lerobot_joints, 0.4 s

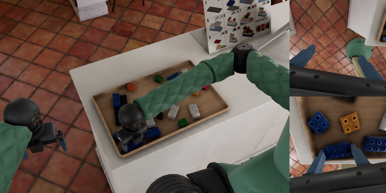R joints 72 2 -98 109 70 -88 86, 463 266 27, 0 0 -100, 39 -92 0, 62. L joints -53 70 61 137 86 -103 30, 405 559 230, 0 0 -100, 0 -100 0, 110. Torso joints 811. Base. Camera -48 360 1033, 58 -16 -80, -26 -97 1
{"right_j1.pos": 72.0, "right_j2.pos": 1.9, "right_j3.pos": -98.0, "right_j4.pos": 109.1, "right_j5.pos": 69.8, "right_j6.pos": -87.8, "right_j7.pos": 86.1, "right_grip.pos": 57, "left_j1.pos": -53.3, "left_j2.pos": 70.0, "left_j3.pos": 61.4, "left_j4.pos": 137.1, "left_j5.pos": 86.2, "left_j6.pos": -102.9, "left_j7.pos": 29.7, "left_grip.pos": 100, "t1.pos": 811.4, "forward.pos": 0.0, "left.pos": 0.0, "turn_left.pos": 0.0}

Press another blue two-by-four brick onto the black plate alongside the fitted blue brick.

{"right_j1.pos": 74.7, "right_j2.pos": 1.9, "right_j3.pos": -95.9, "right_j4.pos": 110.1, "right_j5.pos": 73.2, "right_j6.pos": -89.3, "right_j7.pos": 84.4, "right_grip.pos": 48, "left_j1.pos": -53.3, "left_j2.pos": 70.0, "left_j3.pos": 61.5, "left_j4.pos": 137.2, "left_j5.pos": 86.2, "left_j6.pos": -102.9, "left_j7.pos": 29.7, "left_grip.pos": 100, "t1.pos": 811.3, "forward.pos": -0.1, "left.pos": 0.1, "turn_left.pos": 0.0}
